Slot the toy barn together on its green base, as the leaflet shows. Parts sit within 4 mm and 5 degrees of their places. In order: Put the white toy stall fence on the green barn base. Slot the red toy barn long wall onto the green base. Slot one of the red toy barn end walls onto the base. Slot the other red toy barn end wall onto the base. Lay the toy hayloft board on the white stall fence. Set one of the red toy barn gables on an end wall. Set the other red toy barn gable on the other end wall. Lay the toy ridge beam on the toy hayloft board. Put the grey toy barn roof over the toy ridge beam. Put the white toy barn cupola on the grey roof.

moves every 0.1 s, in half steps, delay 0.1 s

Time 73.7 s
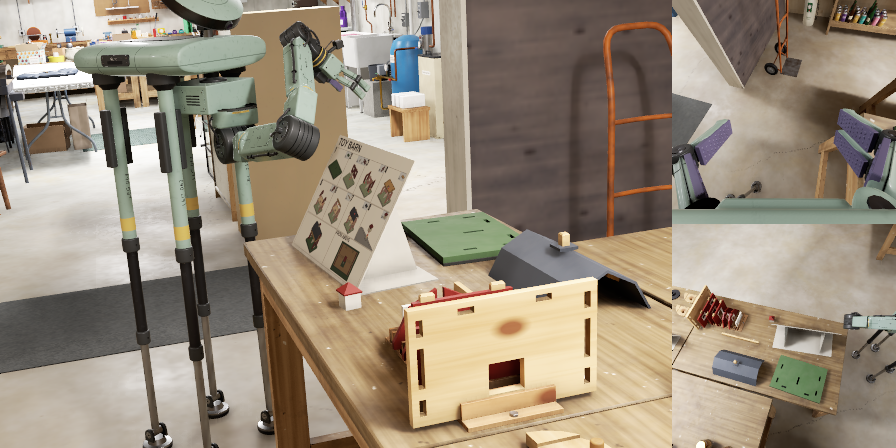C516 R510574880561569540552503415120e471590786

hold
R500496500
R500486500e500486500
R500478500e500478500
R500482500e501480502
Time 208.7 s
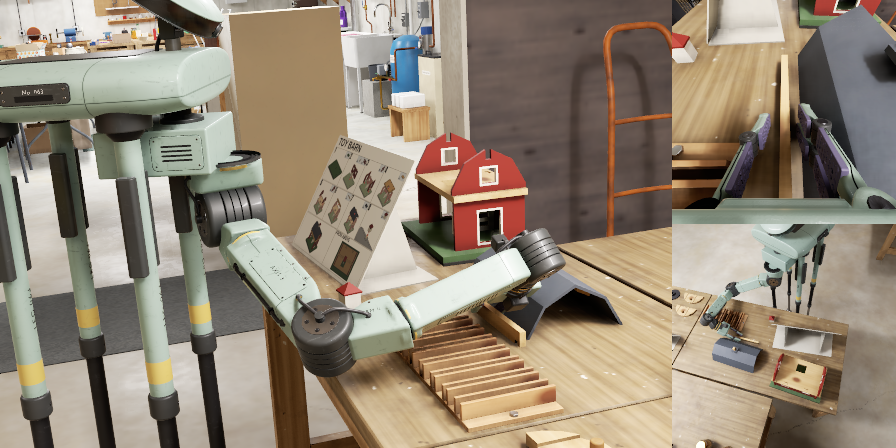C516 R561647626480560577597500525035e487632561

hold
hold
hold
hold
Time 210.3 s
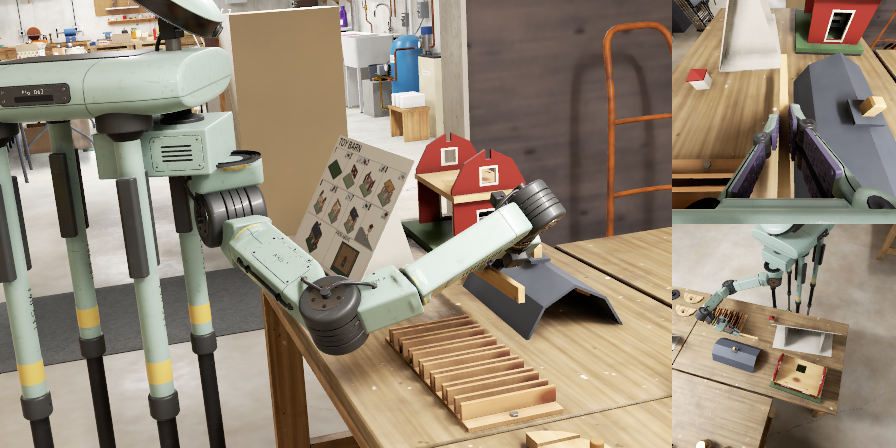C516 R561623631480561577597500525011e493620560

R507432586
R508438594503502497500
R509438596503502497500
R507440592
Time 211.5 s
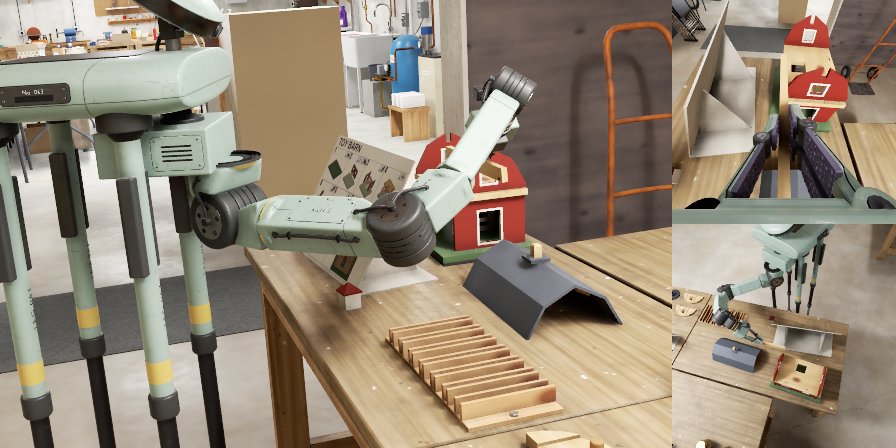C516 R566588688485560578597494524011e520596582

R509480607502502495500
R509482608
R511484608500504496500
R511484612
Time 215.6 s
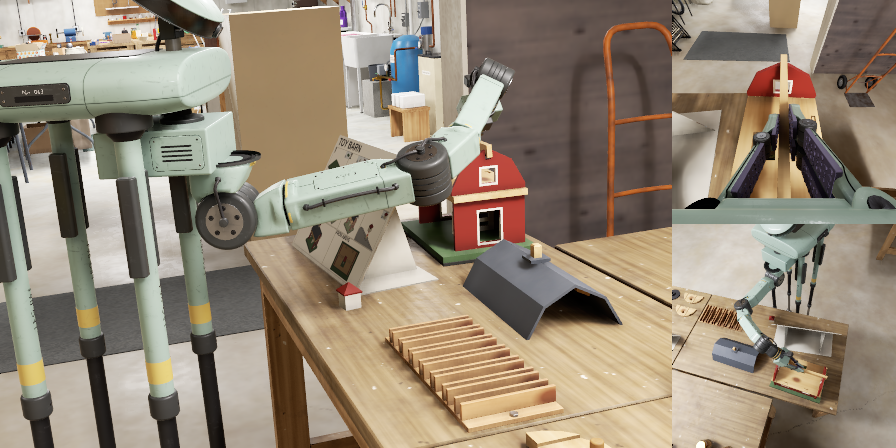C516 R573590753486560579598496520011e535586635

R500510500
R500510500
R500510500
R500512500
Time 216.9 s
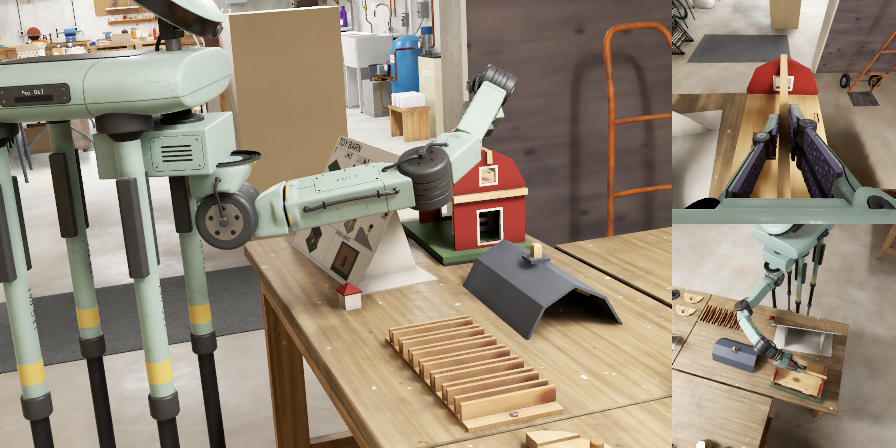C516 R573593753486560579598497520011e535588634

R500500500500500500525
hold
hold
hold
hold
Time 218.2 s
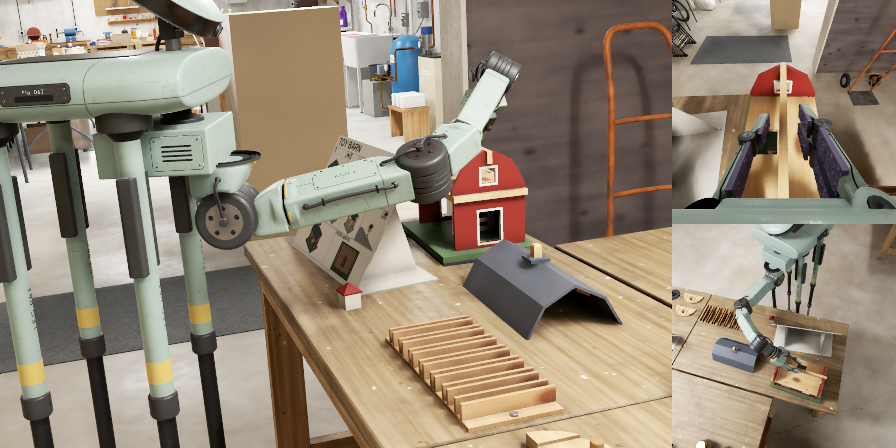C516 R575584748485561578598499520037e534582633

R537482457495516504500
R551502451493524505500
R562514445492528507500
R572520438490532506500
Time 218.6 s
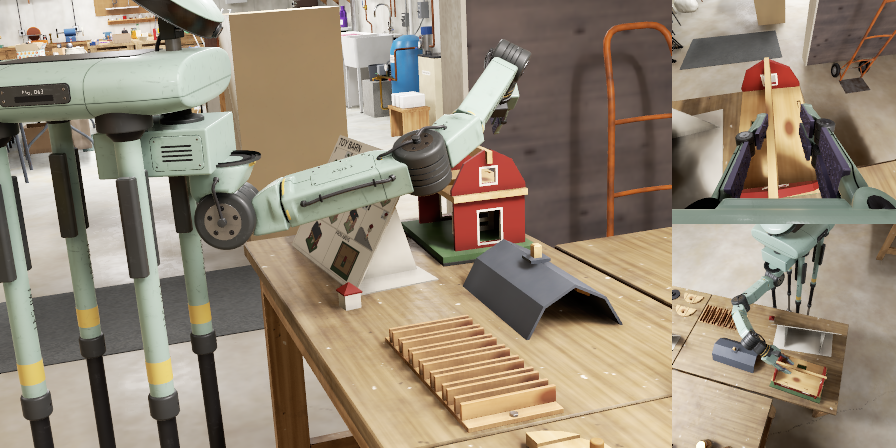C516 R583582740493563577600503507040e534579630

R578524432490536506500
R577524430490538506500
R577526428488538507500
R567524430488538507500
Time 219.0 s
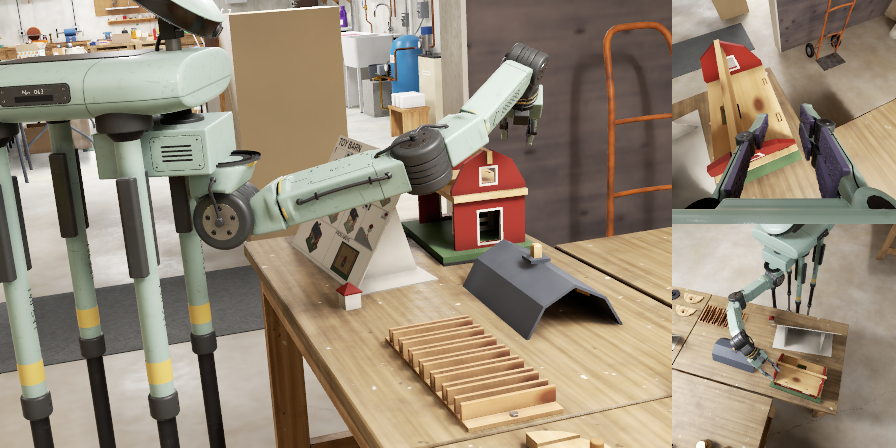C516 R599587725509569572598508480040e533578623

R559526427488538507500
R546528421490538506500
R533528417490536506500
R519528414488536507500
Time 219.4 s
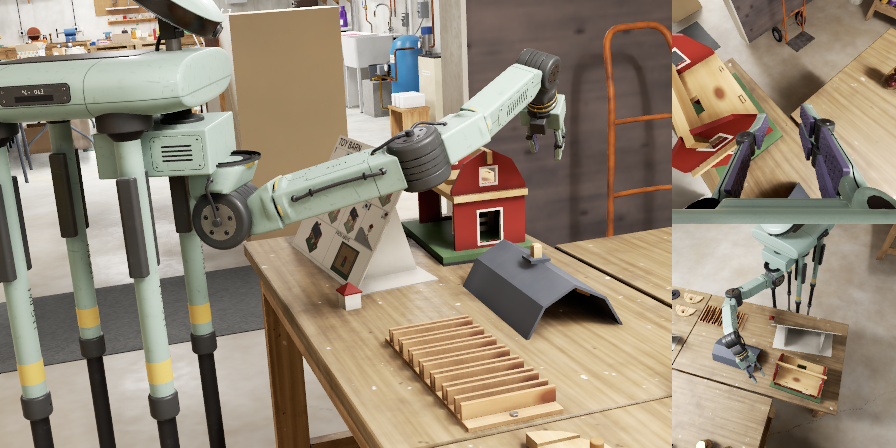C516 R611594706525576560586511451040e530574613

R507530411488538507500
R490532405488538507500
R477534399488538507500
R461534399488536507500
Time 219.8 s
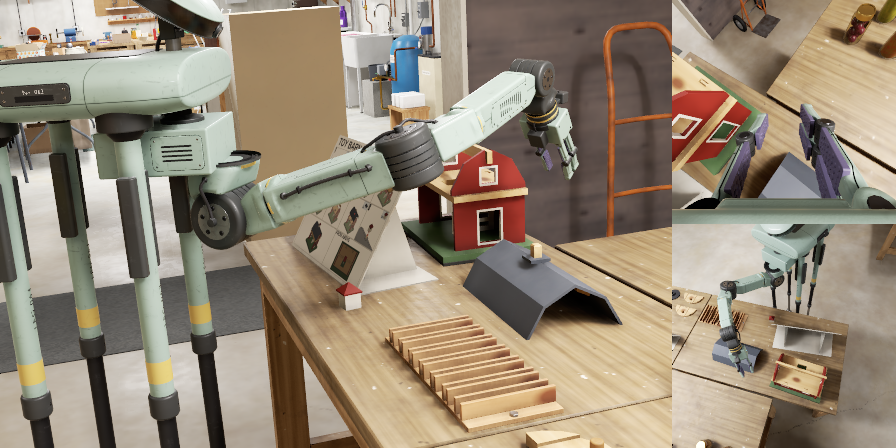C516 R610599689535581547571510431040e526571602

R452534403488534507500
R446534403490532508500e453494426
R445534401490532508500e454504430
R448534403490532508500e454508434
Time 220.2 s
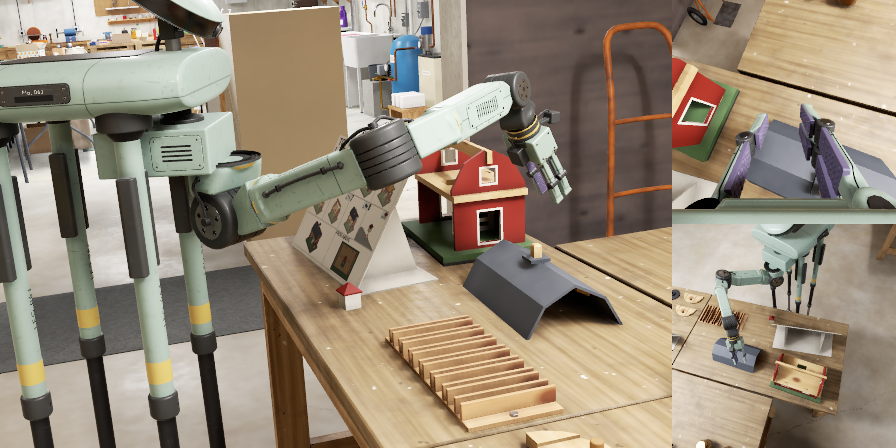C516 R598607666541586529549506413040e513567582

R446532403488532507500e454508441
R448532409490530508500e456504451
R455528421492528507500e456492462
R466522436491522506500e465490473
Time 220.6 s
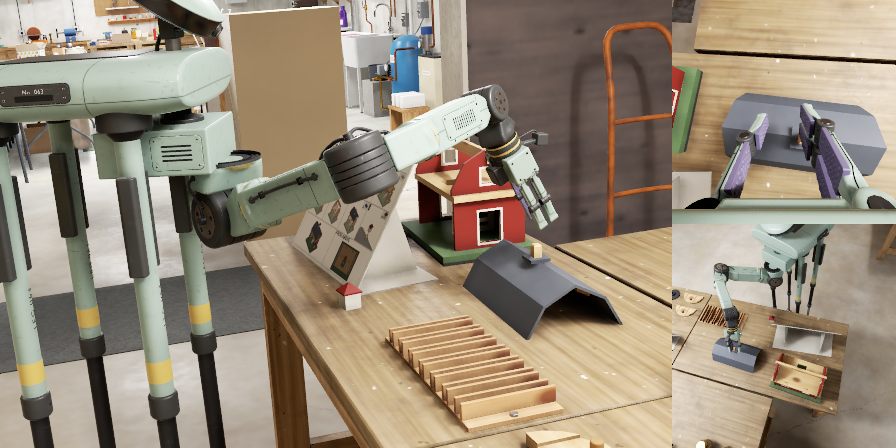C516 R589613649542589516530503405040e505568572

R476514458493514505500e476490484
R489506479e489494494
R495502493
hold
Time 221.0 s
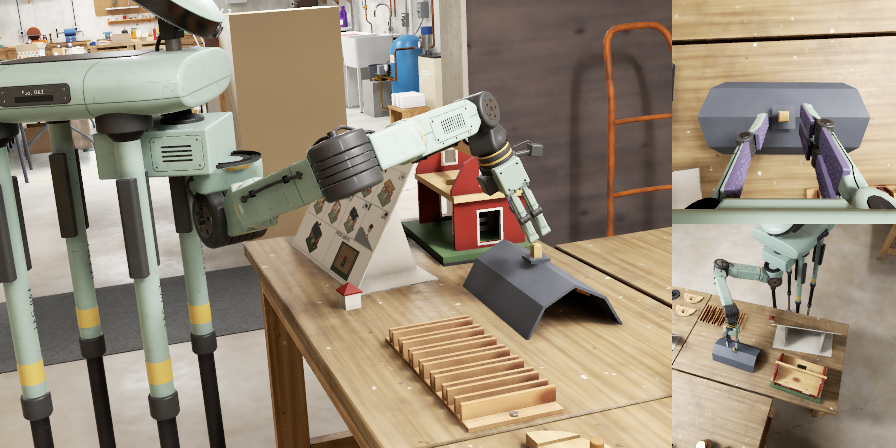C516 R584616641541591509522500402040e499566568

hold
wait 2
R504520500
R509538501
R510542503
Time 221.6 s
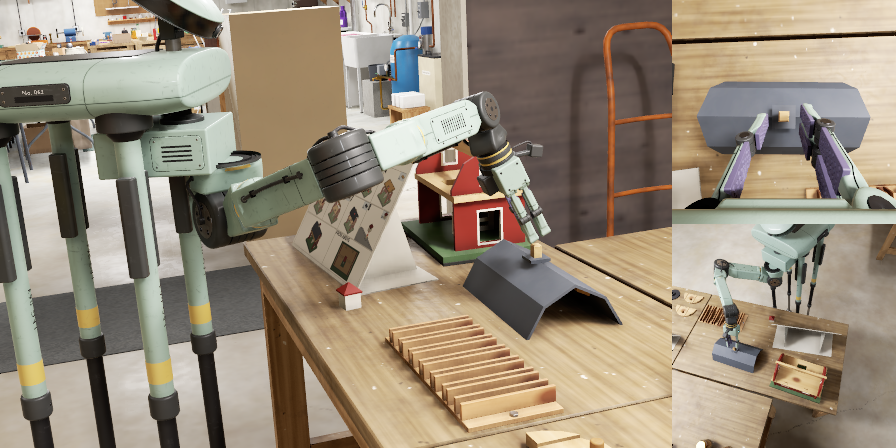C516 R584617641541591509522500402040e499567568

R508534503
R503520503
hold
R500500500
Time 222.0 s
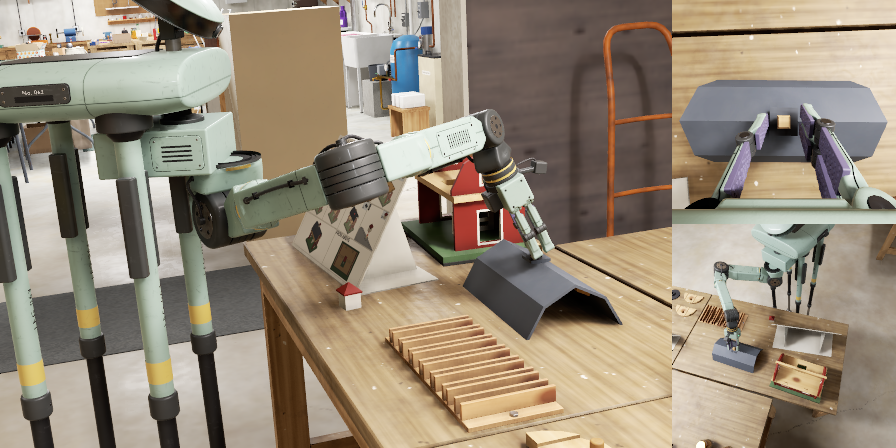C516 R586624642541591509522500402040e501570568

R499498498500500500460
hold
R500500500
hold
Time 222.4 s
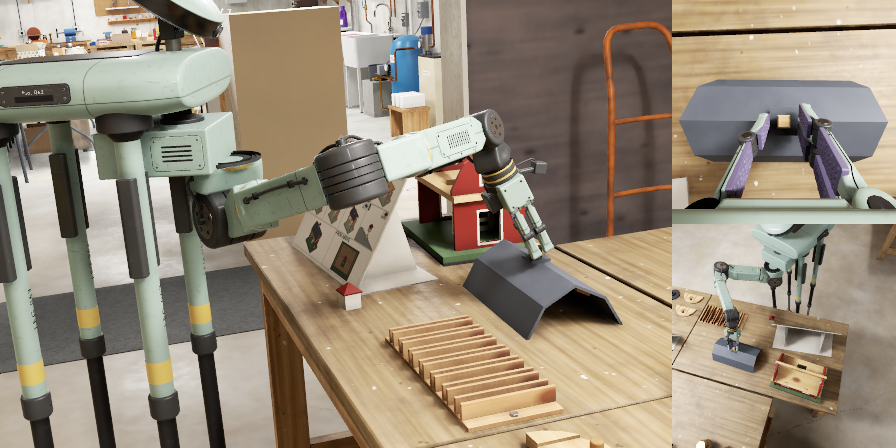C516 R586624642541591509522500402029e501570568

hold
hold
hold
hold
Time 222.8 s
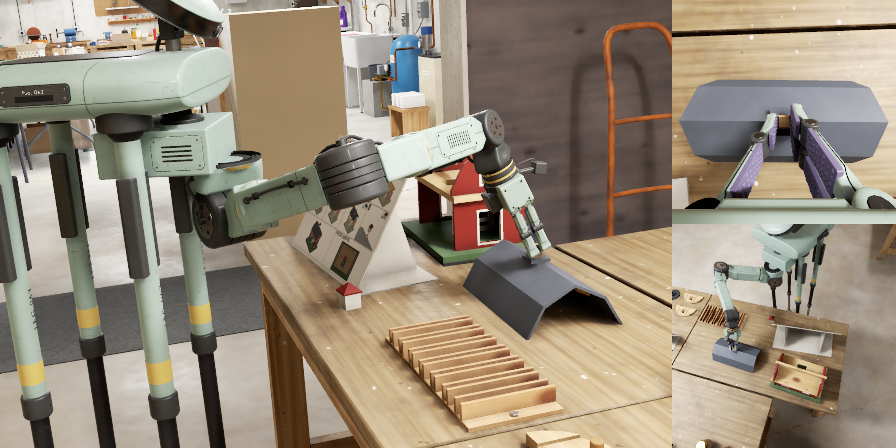C516 R586624642541591509522500402016e501570568

hold
hold
R500478500
R500454504
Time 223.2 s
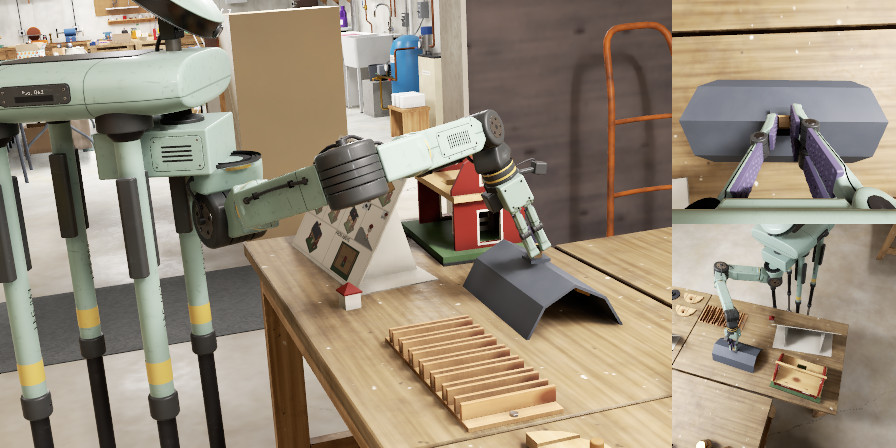C516 R586624642541591509522500402016e501570568

R497428520e510488513
R495414535e520490522
R494406550e527482534
R492406559e534486542
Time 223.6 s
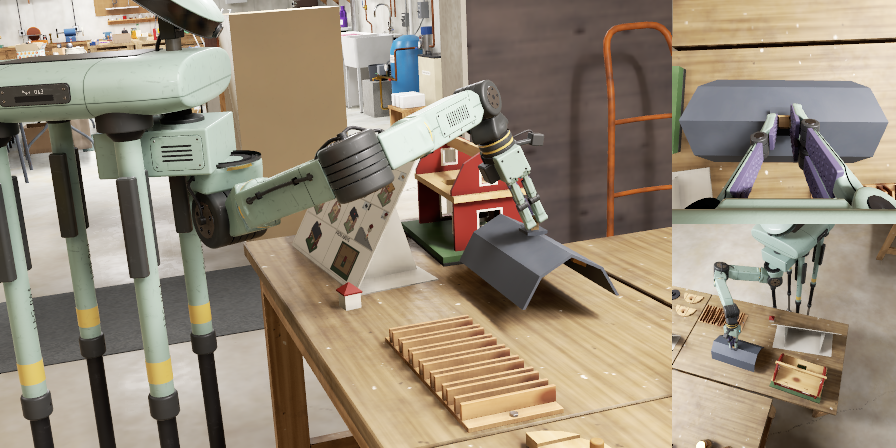C516 R585609647541591509522500402016e503567571

R491408564e537486550
R492412561e538490551
R491410564e535480559
R491412564
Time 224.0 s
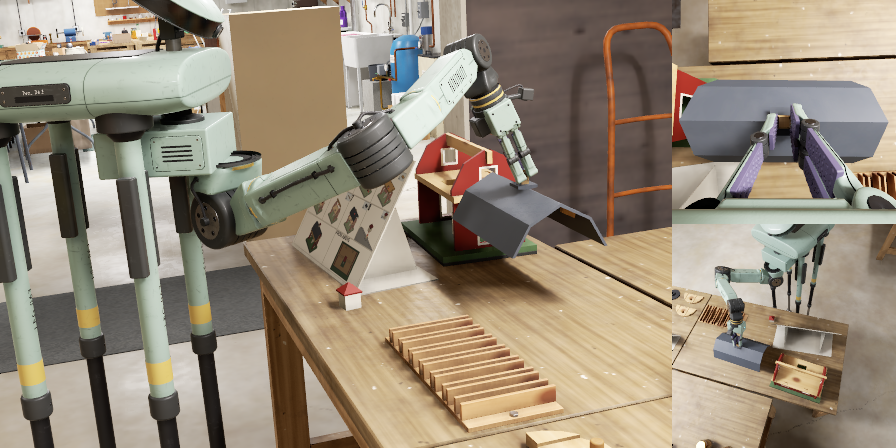C516 R584590660540591509522500402016e511564581

R491410564e525464567
R490410567e527472573
R491422573e523470577
R490436582499502498500e513464581
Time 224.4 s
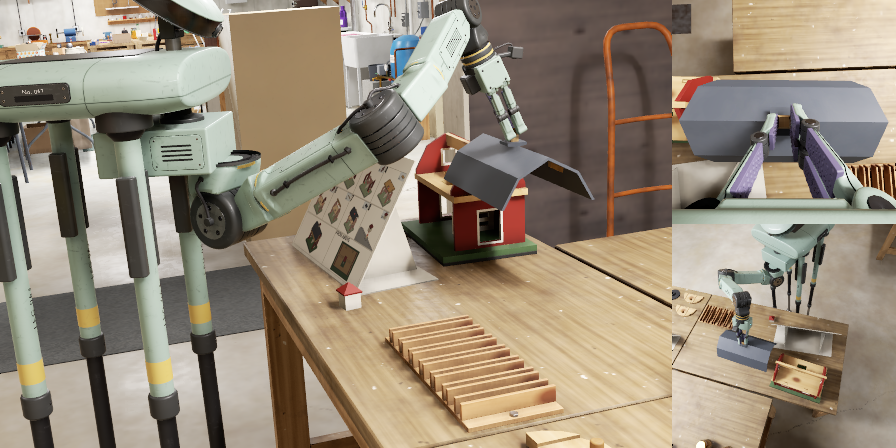C516 R582570675540591509522500402016e518555600

R486462594
R485492601
R487506607
R484508610e523514590
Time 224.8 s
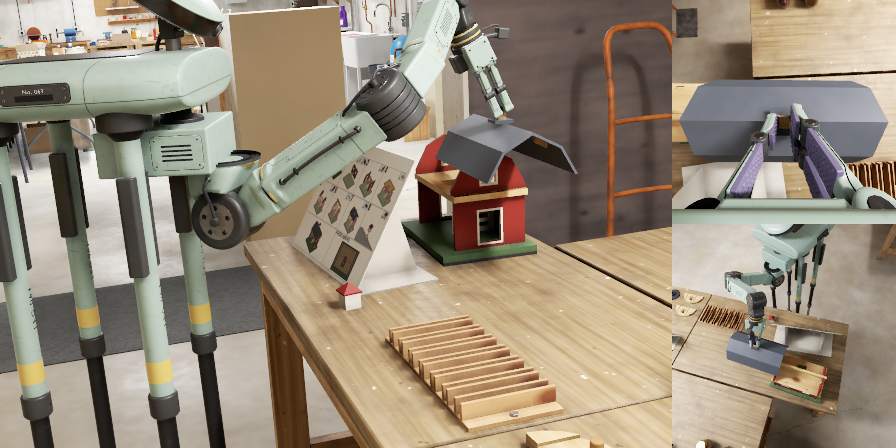C516 R579566694541591508521499402016e520551613

R483506608e522520592
R484508610e510512595
R485508607
R483508608
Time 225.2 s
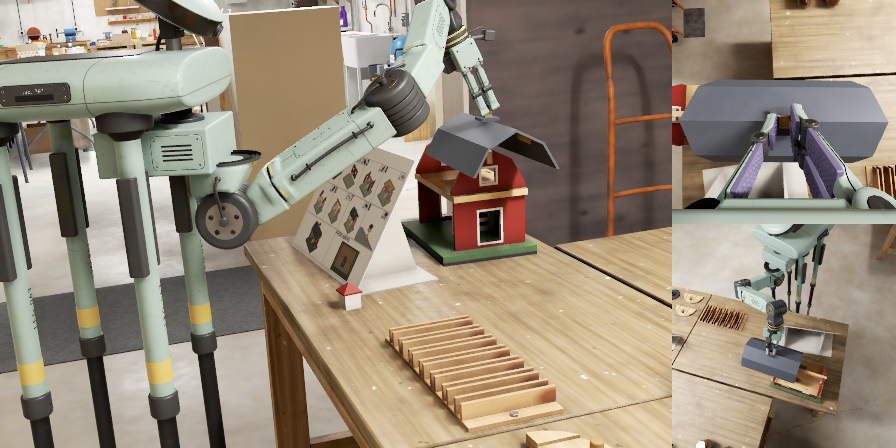C516 R576568717541591508521499402016e524553634

R484506610
R485508607
R487506600
R488508589
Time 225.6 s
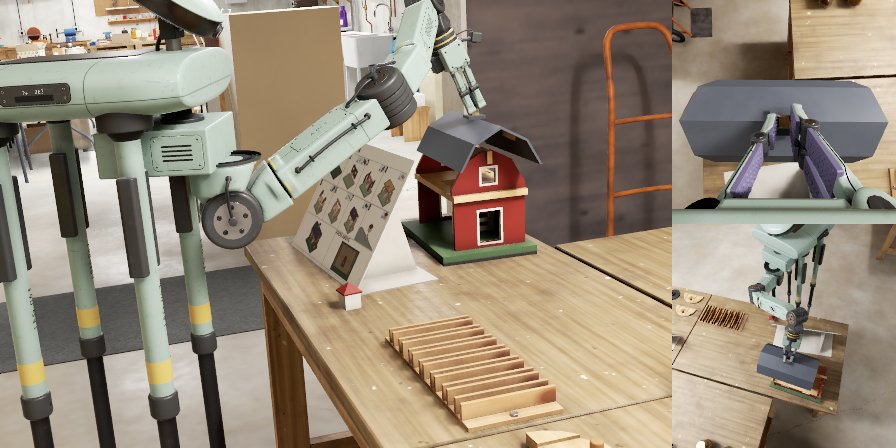C516 R573569740540591508521499402016e521553656

R490516571
R492526555
R498532531
R500534515502500499500
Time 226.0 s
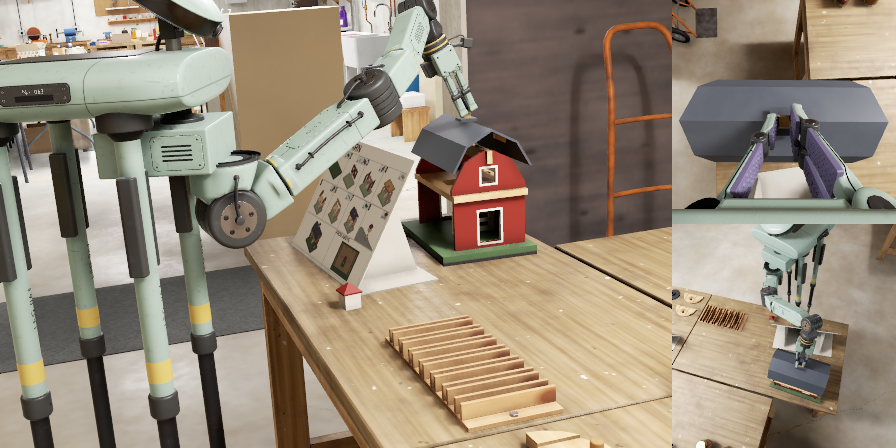C516 R571575754541591508521499402016e515556673

R501522502
hold
hold
hold
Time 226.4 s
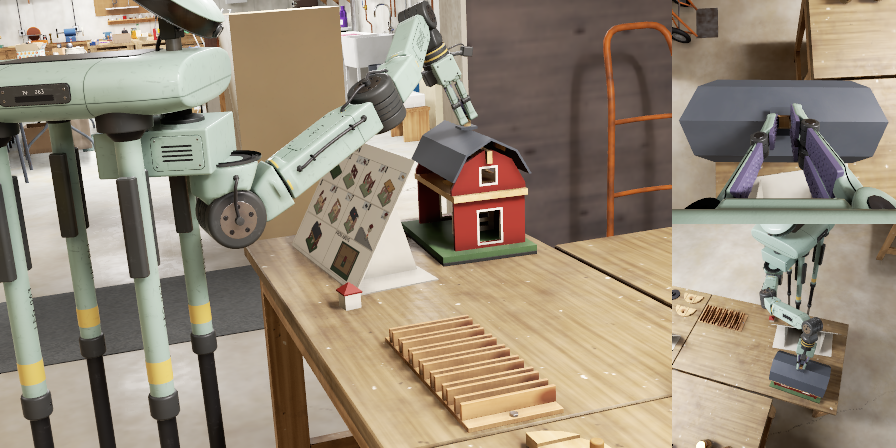C516 R571578755541591509521500402016e517557671

hold
R500502500
R498506501
R498508501
R500508500
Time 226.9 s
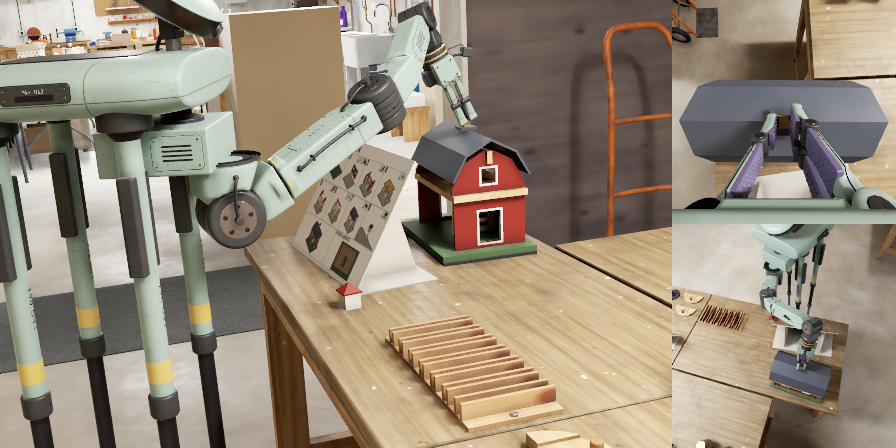C516 R571579755541591509521500402016e517558671

R500508500
R499510498
R499510498
R500508500
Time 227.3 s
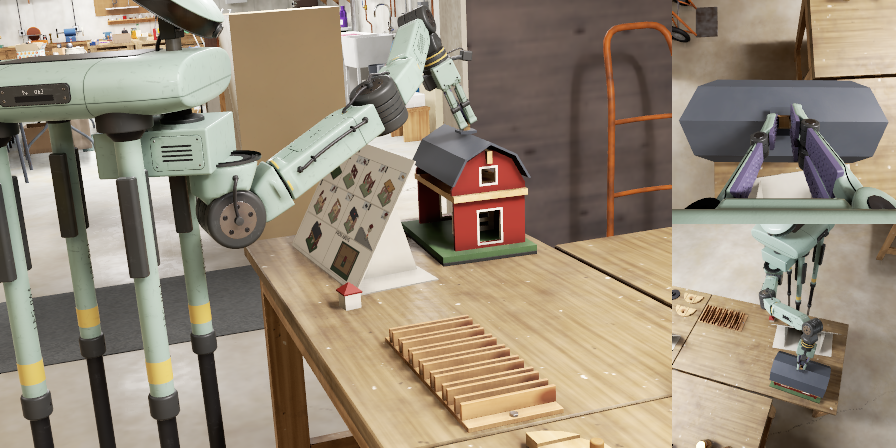C516 R571581755541591509521500402016e518559670

R498508501
R498508501
hold
hold
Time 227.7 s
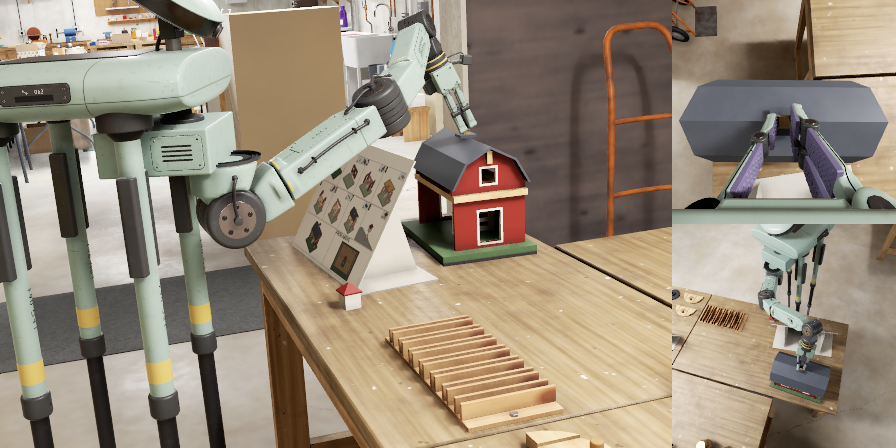C516 R571583755541591509521500402016e519559669

R500502500500500500524
hold
hold
hold
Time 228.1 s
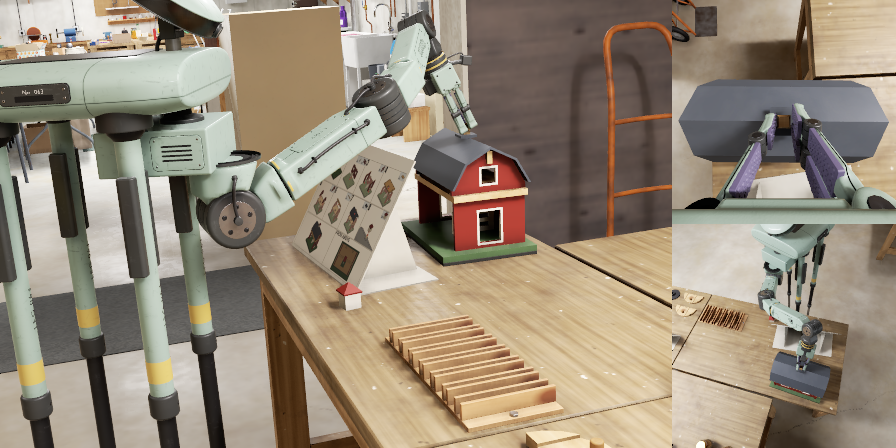C516 R571583755541591509521500402027e519559669

hold
hold
hold
hold
R496480500
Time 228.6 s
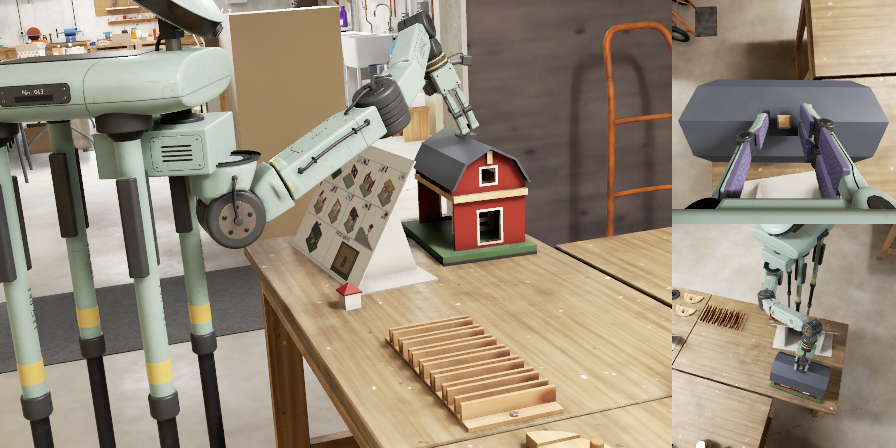C516 R571583755541591509521500402040e519559669

R492458497
R490446496
R489454489500500500526
R491470478499500498500
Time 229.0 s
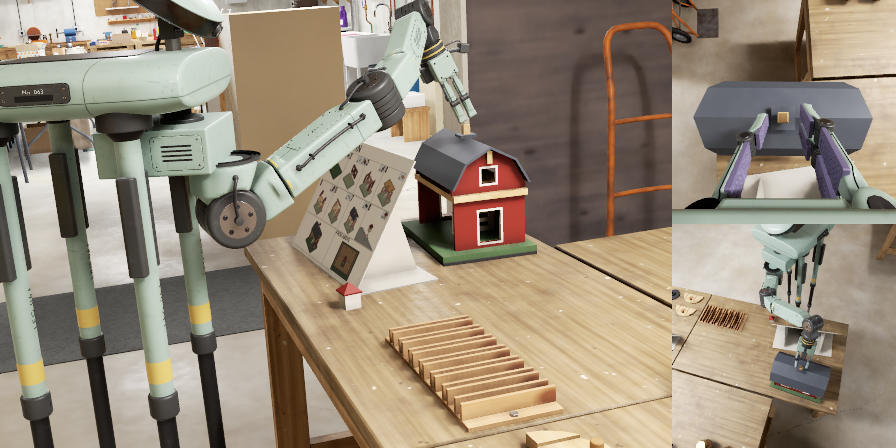C516 R570575754541591509521500402040e517556671

R494486464500498496500
R496504448502498495500
R496518437502498495500
R496530420502498495500e539514394
